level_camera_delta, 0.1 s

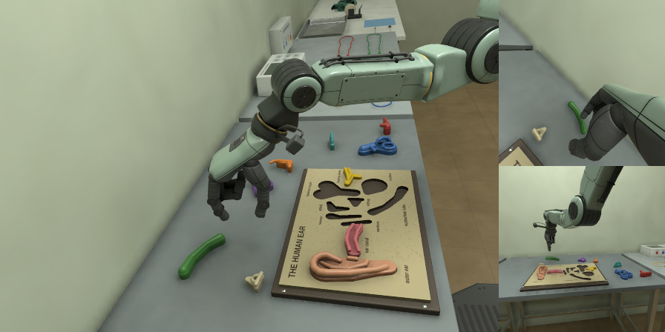R -79 447 596, 0 100 0, -100 0 4, 30, tips 19 22 149, 19 90 150, 8 52 90, -13 48 79. Camera 583, -7 50 86, 99 14 0

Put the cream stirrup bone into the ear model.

R500501499501498500501t500499500i500500500m500500499r500500500
